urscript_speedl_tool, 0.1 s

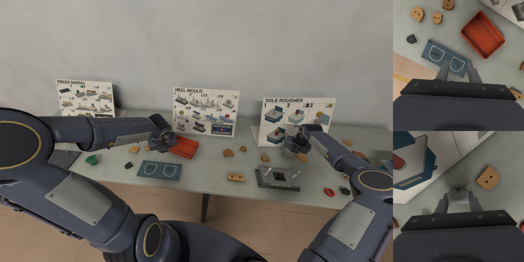R 537 668 493, 12 97 21, 85 0 -52, 45. L -150 532 413, -10 94 33, 96 1 28, 42. Base. Camera 710, 0 71 71, 100 0 0

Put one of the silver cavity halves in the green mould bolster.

speedl(in_tool([0.011, -0.001, -0.057, 0.00, 0.00, 0.00]), a=5) # right
rq_move(174) # right
speedl(in_tool([0.000, 0.000, 0.000, 0.00, 0.00, 0.00]), a=5) # left
rq_move(158) # left
set_base([0.000, 0.000, 0.00])
